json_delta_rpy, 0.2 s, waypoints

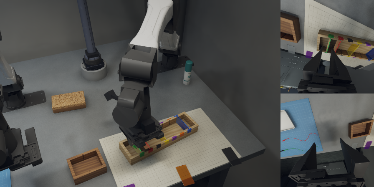R 397 -293 114, -1 5 -100, -5 100 5, 75. L 413 4 51, 20 1 -98, -15 99 -3, 26. Camera 871 -176 656, -69 30 -66, 39 92 0

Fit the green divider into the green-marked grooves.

{"right": {"position": {"x": 0.0, "y": 0.1, "z": 0.0}}, "left": {"position": {"x": 3.7, "y": -1.6, "z": 50.0}, "rotation": {"roll": -4.1, "pitch": -5.1, "yaw": 0.2}}}
